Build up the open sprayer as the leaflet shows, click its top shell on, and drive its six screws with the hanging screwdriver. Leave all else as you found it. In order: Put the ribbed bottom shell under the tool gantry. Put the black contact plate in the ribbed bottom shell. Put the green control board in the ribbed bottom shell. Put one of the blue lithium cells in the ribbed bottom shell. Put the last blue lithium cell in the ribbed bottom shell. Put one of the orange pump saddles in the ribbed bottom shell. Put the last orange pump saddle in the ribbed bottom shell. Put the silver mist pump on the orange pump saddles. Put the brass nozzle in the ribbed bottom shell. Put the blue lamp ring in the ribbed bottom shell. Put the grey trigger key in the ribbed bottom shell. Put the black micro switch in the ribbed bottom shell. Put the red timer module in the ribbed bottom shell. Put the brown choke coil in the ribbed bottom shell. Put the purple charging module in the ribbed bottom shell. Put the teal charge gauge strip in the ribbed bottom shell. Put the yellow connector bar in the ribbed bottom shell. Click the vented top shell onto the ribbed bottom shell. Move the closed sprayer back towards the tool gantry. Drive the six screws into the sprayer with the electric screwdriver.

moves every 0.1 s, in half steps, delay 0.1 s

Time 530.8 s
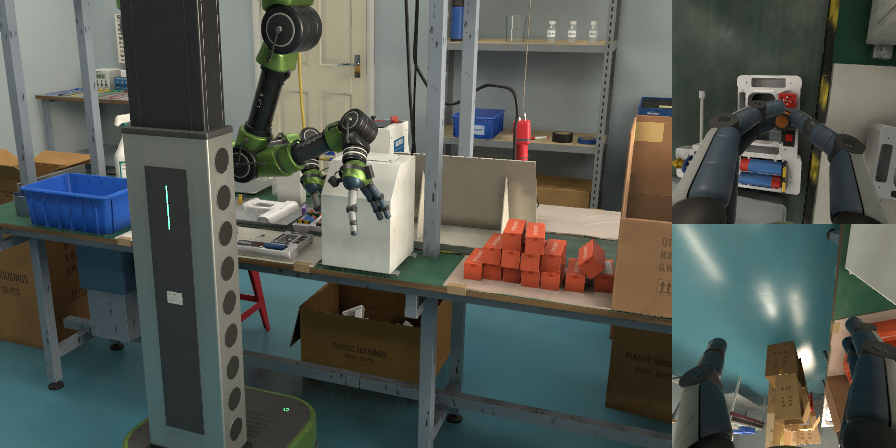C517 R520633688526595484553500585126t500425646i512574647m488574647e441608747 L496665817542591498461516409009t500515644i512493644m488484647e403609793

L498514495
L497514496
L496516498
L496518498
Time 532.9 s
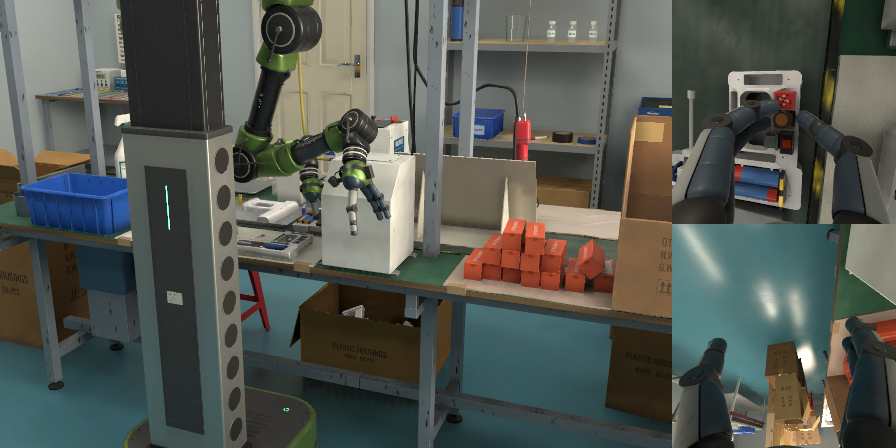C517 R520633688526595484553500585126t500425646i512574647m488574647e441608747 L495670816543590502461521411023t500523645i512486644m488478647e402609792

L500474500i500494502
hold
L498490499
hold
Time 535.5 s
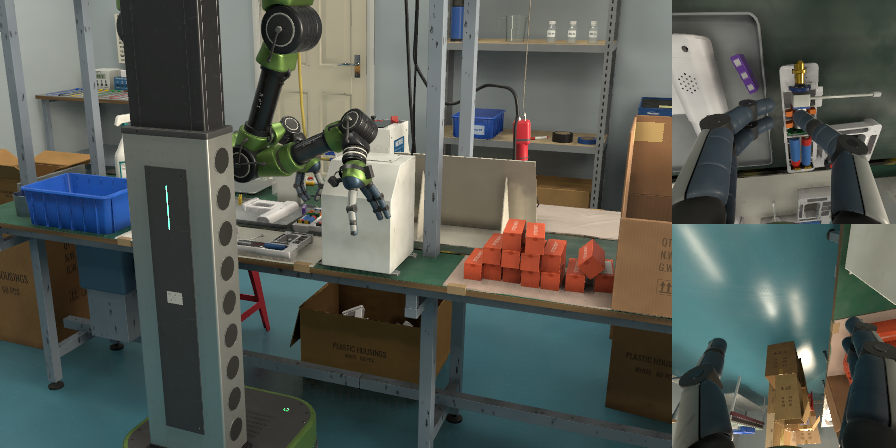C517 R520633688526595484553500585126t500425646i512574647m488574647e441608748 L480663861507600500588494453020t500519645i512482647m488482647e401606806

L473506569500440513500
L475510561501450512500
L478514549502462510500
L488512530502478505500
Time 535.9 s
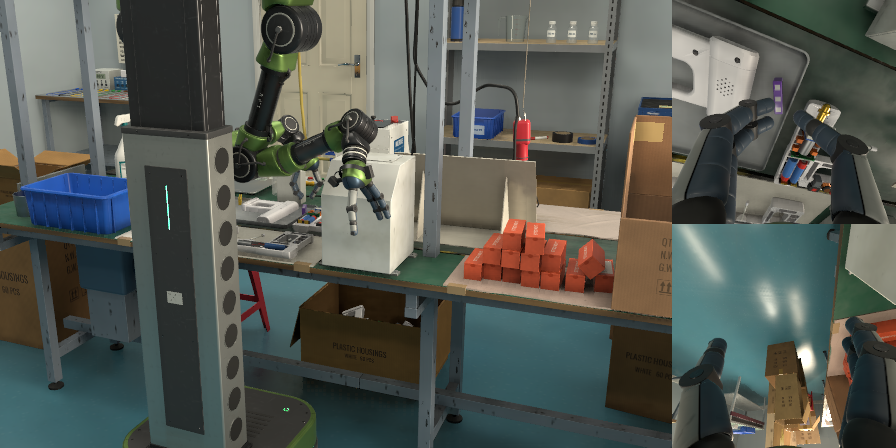C517 R520633688526595484553500585126t500425646i512574647m488574647e441608748 L475664872498600500599502486020t500519645i512482647m488482647e402604810

hold
hold
hold
hold
hold
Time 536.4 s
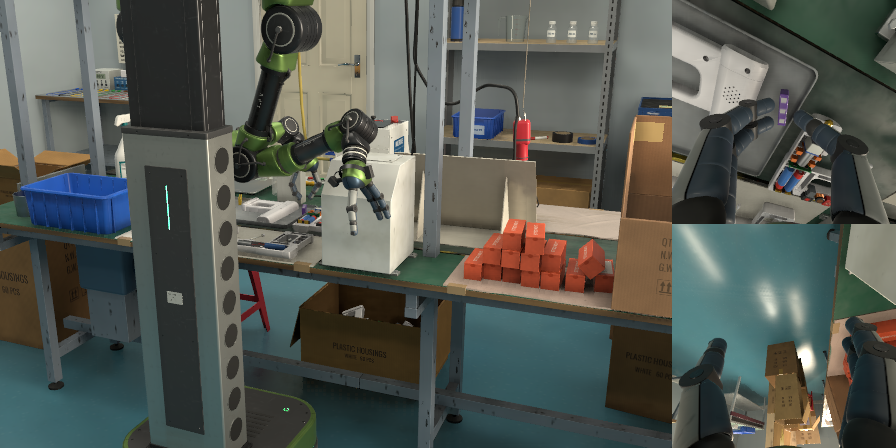C517 R520633688526595484553500585126t500425646i512574647m488574647e441608748 L474666875497600501600503493020t500519645i512482647m488482647e402603811

hold
L496518498
L495536496
L495546496
L496542498
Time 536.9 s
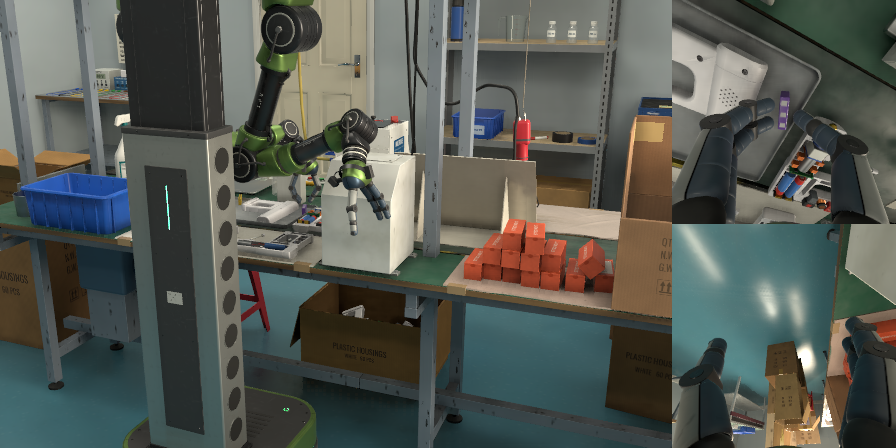C517 R520633688526595484553500585126t500425646i512574647m488574647e441608748 L474670875496600501600504492020t500519645i512482647m488482647e402603811

L498528499
L498512499500498500500
hold
hold
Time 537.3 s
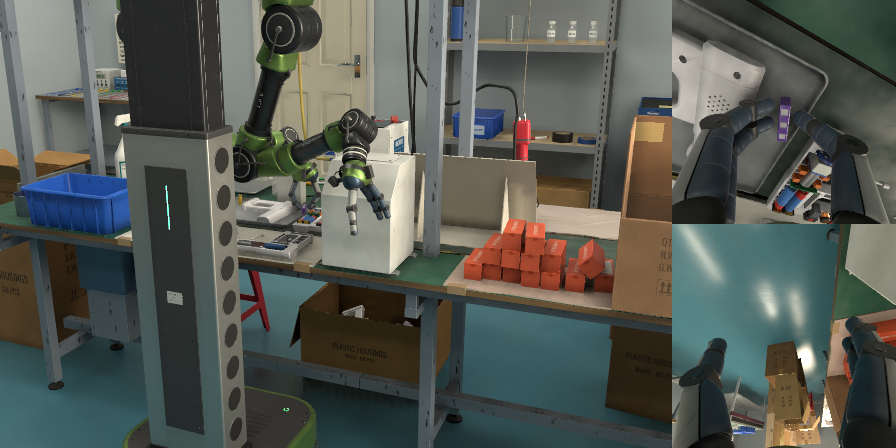C517 R520633688526595484553500585126t500425646i512574647m488574647e441608748 L474674875496600500600504493020t500519645i512482647m488482647e402603811

hold
Lt500496500i500505500m500506500
hold
Lt500496500i500505500m500506500
Lt500496501i500505500m500506500
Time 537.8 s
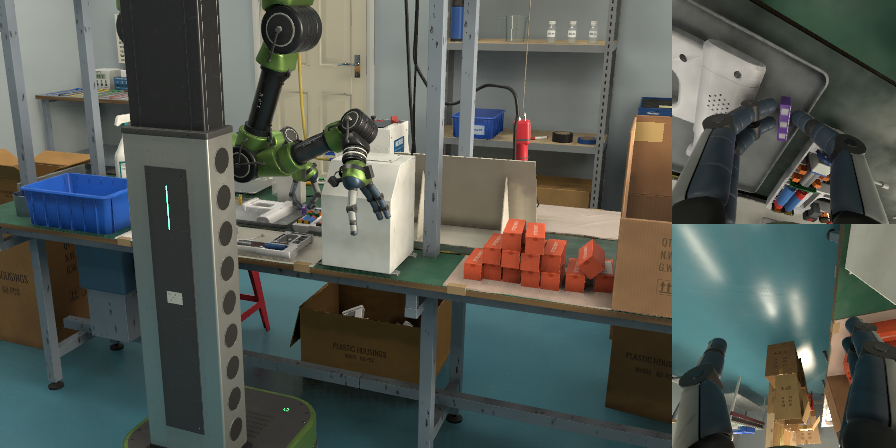C517 R520633688526595484553500585126t500425646i512574647m488574647e441608748 L474674875496600500600504493014t500517645i512485647m488485647e402603811

Lt500496501i500505500m500506500
Lt500501500i500503500m500501499
Lt500496498i500503499m500504498
Lt500491496i500506497m500507497
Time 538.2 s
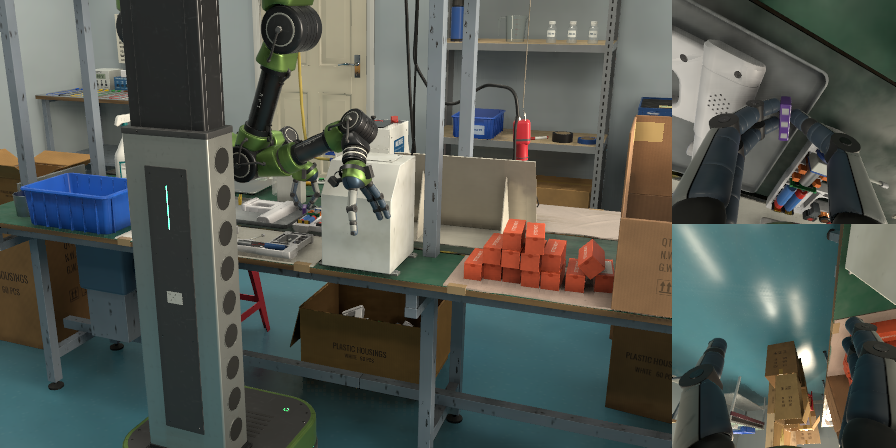C517 R520633688526595484553500585126t500425646i512574647m488574647e441608748 L474674875496600500600504493009t500515647i512488647m488489648e402603811

Lt500488494i500507496m500509496
Lt500489495
Lt500489496i500508497
Lm500510496
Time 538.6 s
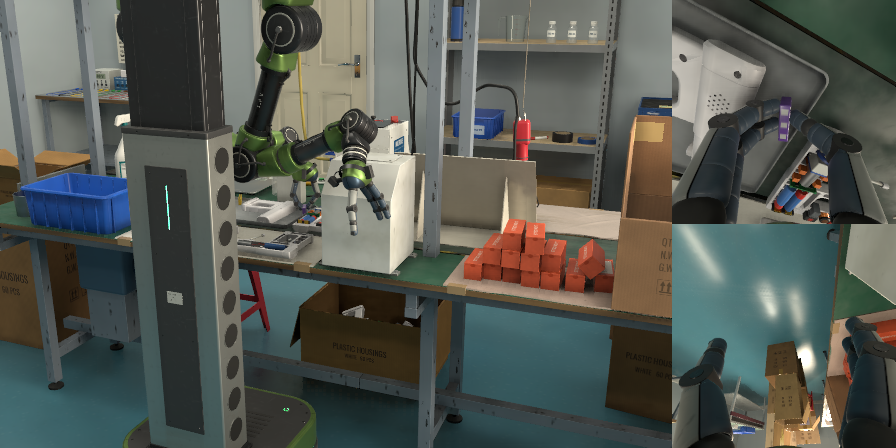C517 R520633688526595484553500585126t500425646i512574647m488574647e441608748 L474674875496600500600504493007t500513645i512488646m488489647e402603811

L498486499
L498462499
L507438486500502500500
L522426464500506500500
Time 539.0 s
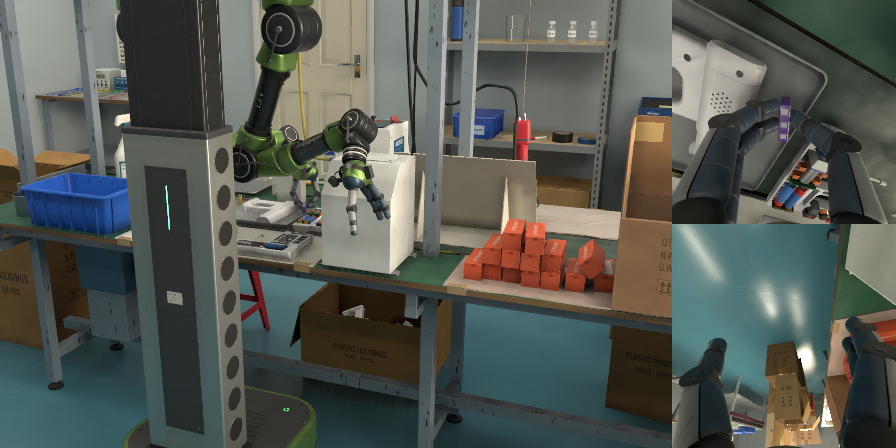C517 R520633688526595484553500585126t500425646i512574647m488574647e441608748 L474672875496600500600504493007t500513645i512488647m488489647e402603811

L542434436500512500500
L558458413500514500500
L570482398500516500500
L573498391500518500500
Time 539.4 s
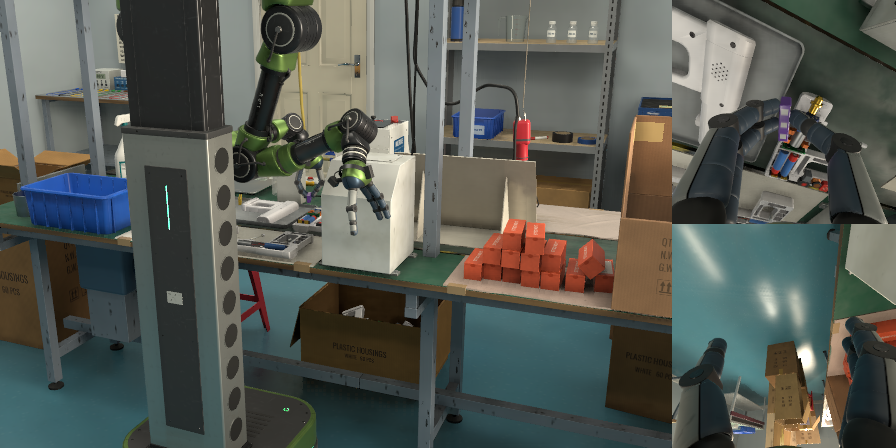C517 R520633688526595484553500585126t500425646i512574647m488574647e441608748 L481661864497600501599504487007t500513645i512488647m488489647e404605805

L574502389498518499500
L574504389498518499500
L573504391498518499500
L571504395500518500500
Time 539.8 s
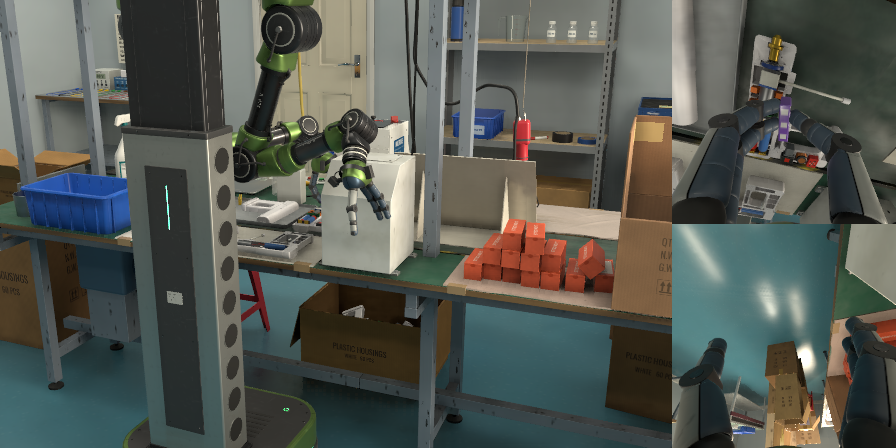C517 R520633688526595484553500585126t500425646i512574647m488574647e441608748 L494661844496600501597504476007t500513645i512488647m488489647e408605799

L566506401500516500500
L556510412501512498500
L546512429499510497500
L533516445
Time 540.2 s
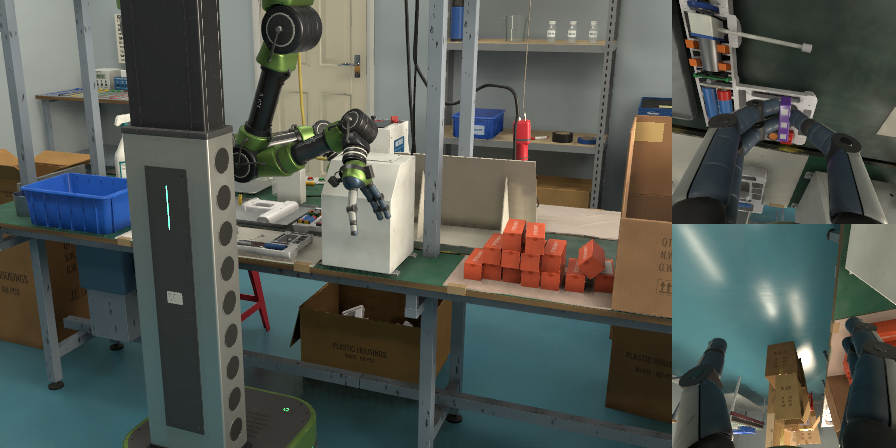C517 R520633688526595484553500585126t500425646i512574647m488574647e441608748 L505663829496600502595504468007t500513645i512488647m488489647e412604796

L522514464498504499500
hold
hold
hold
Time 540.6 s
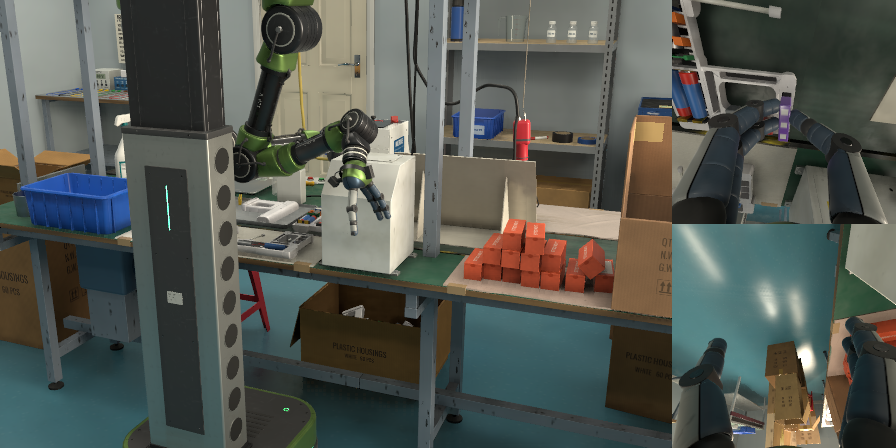C517 R520633688526595484553500585126t500425646i512574647m488574647e441608747 L510665821496600501594504465007t500513645i512488647m488489647e415603794

L498498499
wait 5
L497504501501504503500
L497508501502508505500
L498512499502508505500
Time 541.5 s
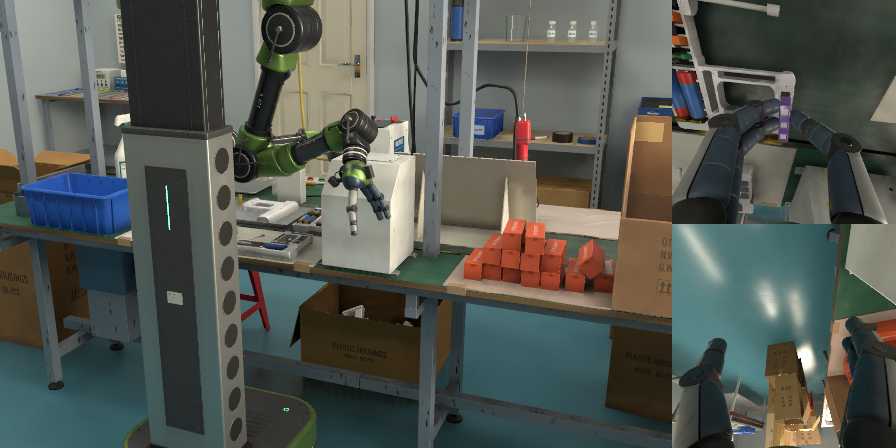C517 R520633688526595484553500585126t500425646i512574647m488574647e441608747 L510666821496600501593504464007t500513645i512488647m488489647e415603794

L498512499
L498516499
L498518499
L498518499
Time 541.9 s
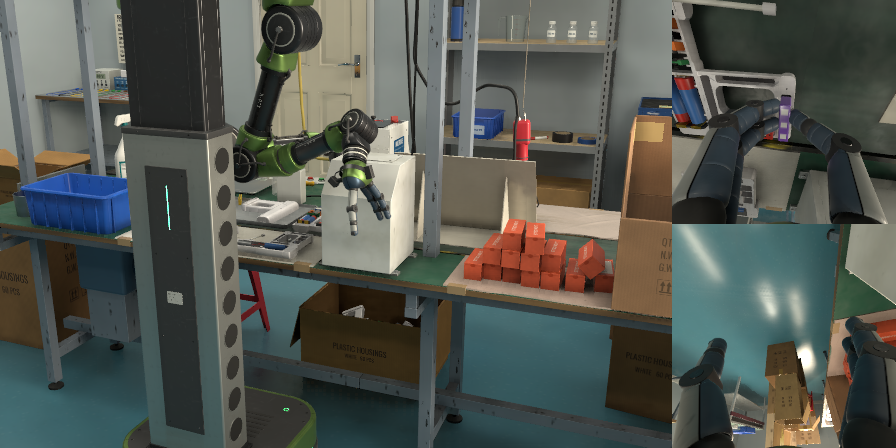C517 R520633688526595484553500585126t500425646i512574647m488574647e441608747 L510668822494600502592506461007t500513645i512488647m488489647e417602795

L498516499
L498510499
hold
hold
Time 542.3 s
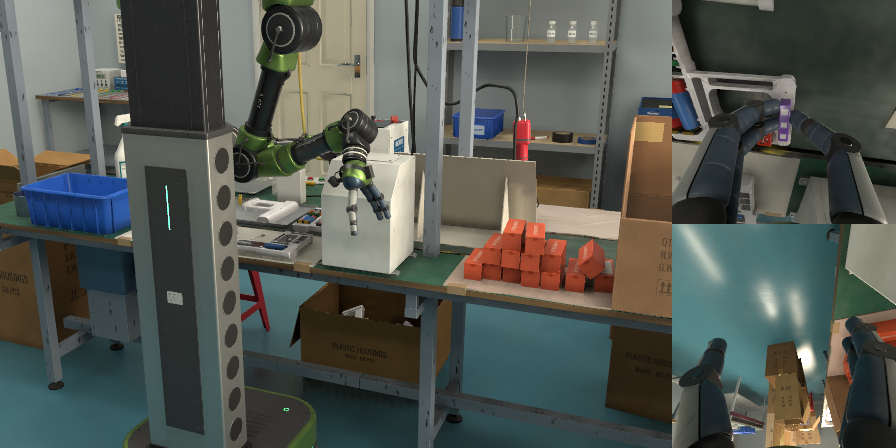C517 R520633688526595484553500585126t500425646i512574647m488574647e441608747 L510671822494600502592506461007t500513645i512488647m488489647e418602795

hold
Lt500492497i500507497m500507497
Lt500497499i500502499m500502499
Lt500501500i500499500m500499500
Lt500502500i500498500m500498500
Lt500503500i500497500m500497500
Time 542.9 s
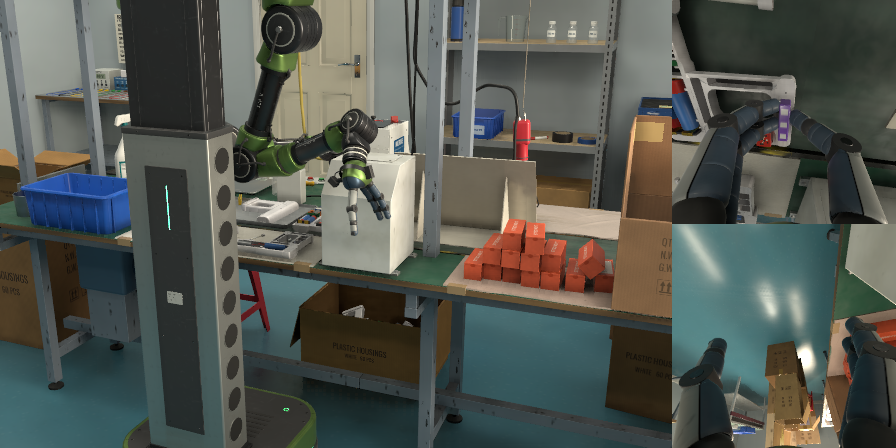C517 R520633688526595484553500585126t500425646i512574647m488574647e441608747 L510671822494600502592506461009t500514645i512487647m488488647e418602795

Lt500504500i500496500m500496500
Lm500495500
hold
hold
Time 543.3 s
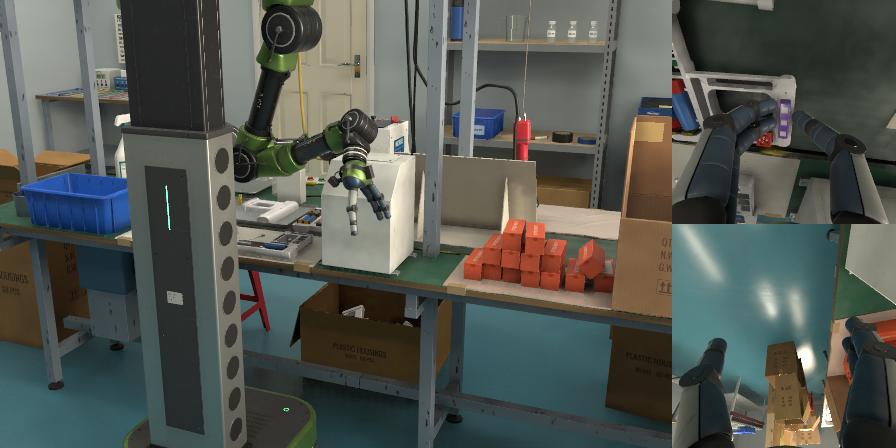C517 R520633688526595484553500585126t500425646i512574647m488574647e441608747 L510671822494600502592506461017t500518645i512484647m488484647e418602795

L498492499i500499500
L498484499
L498474499
L498470499
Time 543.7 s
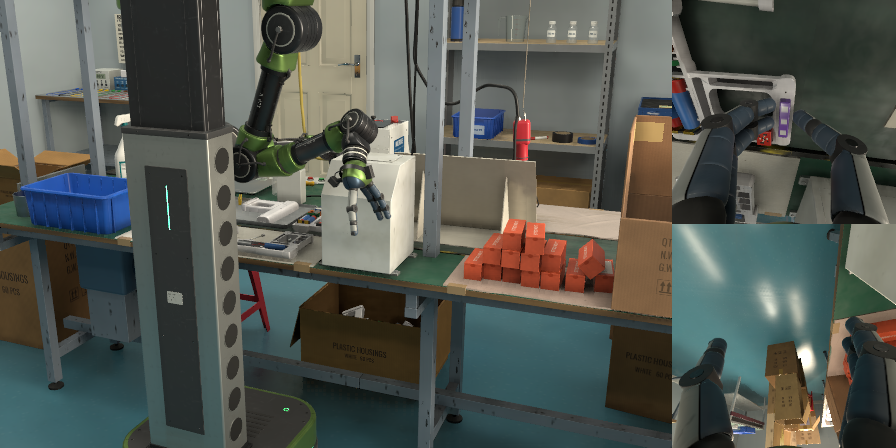C517 R520633688526595484553500585126t500425646i512574647m488574647e441608747 L510670822494600502592506461019t500519645i512482647m488482647e417602795

L498478499
L496488498
hold
hold
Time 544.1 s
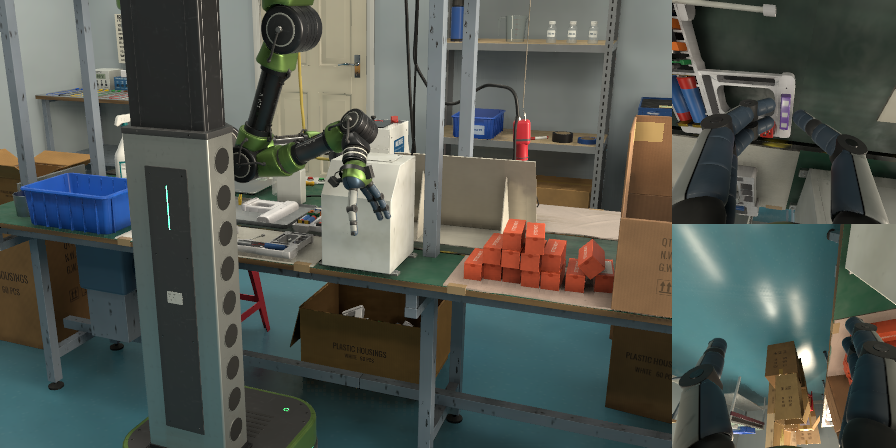C517 R520633688526595484553500585126t500425646i512574647m488574647e441608747 L510667822494600502592506461020t500519645i512482647m488482647e417602795

hold
L485484508501496498500t500498499i500502499m500503499
L467470517501490498500t500494498i500505498m500505498
L434472535501482498500t500498499i500502499m500502499
L408484547500476500500t500496499i500504499m500504499
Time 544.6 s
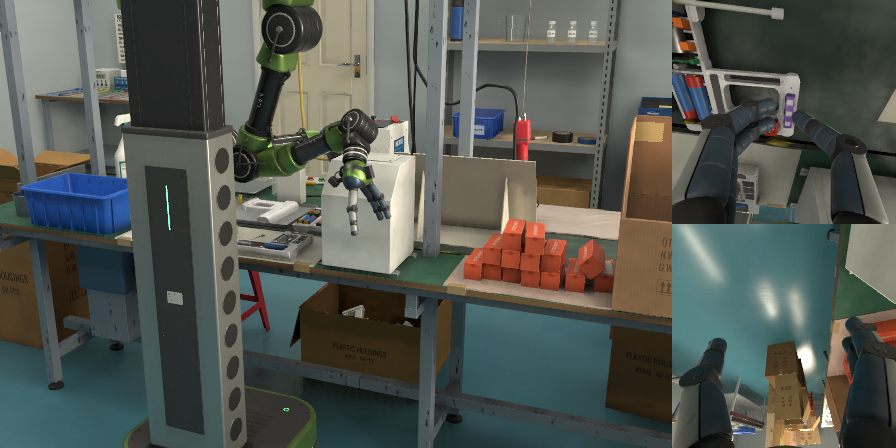C517 R520633688526595484553500585126t500425646i512574647m488574647e441608747 L506664824495600502593506464013t500515644i512485646m488485646e412605794

L390494557500470500500t500493498i500506499m500506499
L383498561501466498500t500493497i500506498m500506498
L381500562501462498500t500504502i500496501m500496501
L381500562503460499500i500494502m500494502
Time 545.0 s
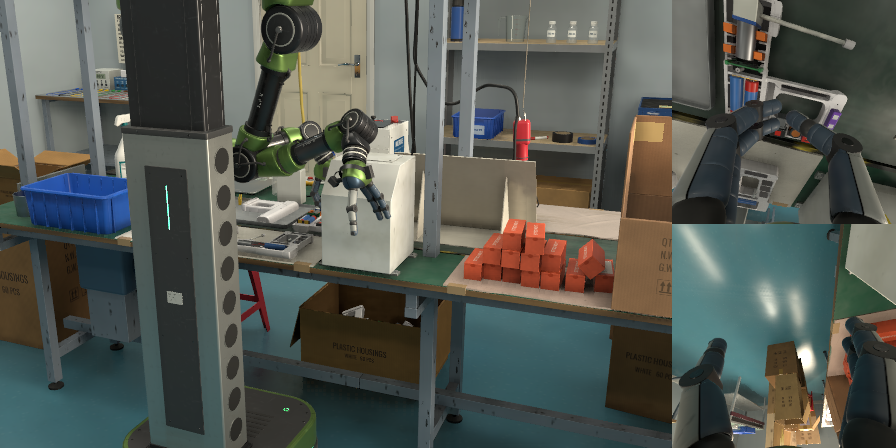C517 R520633688526595484553500585126t500425646i512574647m488574647e441608747 L491662832495600501598505479003t500510642i512490645m488490645e401609793

L381500562502456501500t500507503
L381500562500456500500
L381498562500454500500
L381498562500452500500
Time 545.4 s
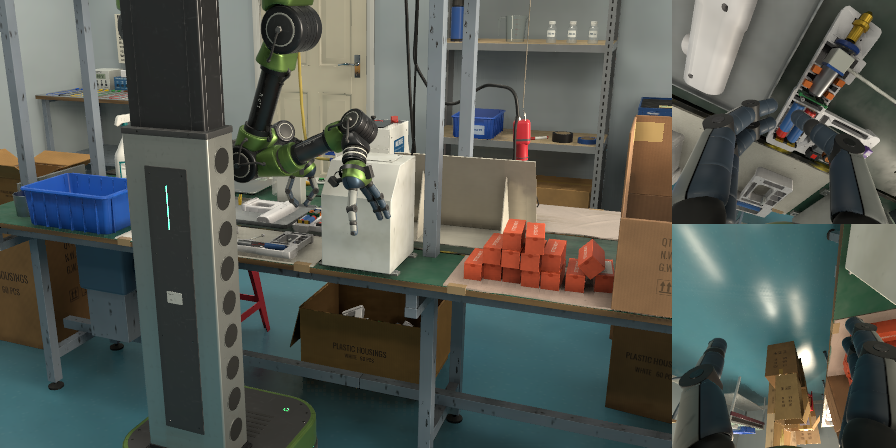C517 R520633688526595484553500585126t500425646i512574647m488574647e441608747 L470663844496600500600504505015t500517645i512484646m488484647e387613789

L381500562502452501500
L381500562502452501500
L381500562502452501500
L381498562502452501500
